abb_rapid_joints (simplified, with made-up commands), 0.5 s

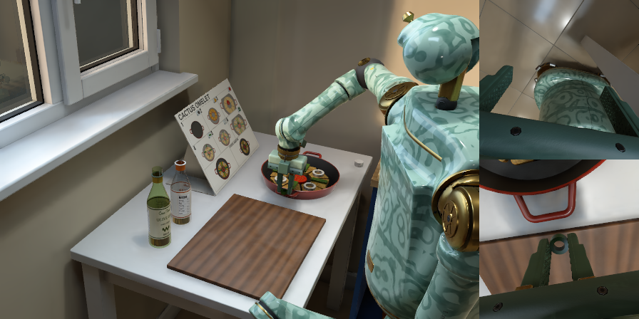R joints 59 90 -86 112 93 -68 -25, 317 -473 835, 1 -1 -100, -94 33 -1, 22. L joints 7 -2 -12 97 40 -122 53, 377 165 709, 0 0 -100, 0 -100 0, 110. Torso joints 337. Base. Camera 442 931 1662, 1 -89 -46, -100 -4 4
T_ROB_R: MoveAbsJ [58.6,90.2,-86.3,112.4,93.4,-68.1,-25.3], v10, fine, tool0;
T_ROB_R: g_MoveTo 22.2;
T_ROB_L: MoveAbsJ [7.2,-2.2,-11.8,97.4,39.7,-121.6,53.3], v10, fine, tool0;
T_ROB_L: g_MoveTo 110.0;
Set_torso [337.5];
Set_base [0.0,0.0,0.0];

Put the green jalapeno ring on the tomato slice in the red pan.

T_ROB_R: MoveAbsJ [63.1,98.3,-94.0,100.1,104.1,-60.7,-51.2], v300, fine, tool0;
T_ROB_R: g_MoveTo 20.2;
T_ROB_L: MoveAbsJ [7.2,-2.3,-11.7,97.6,39.8,-121.9,53.4], v10, fine, tool0;
Set_torso [336.6];
Set_base [0.1,0.1,0.0];
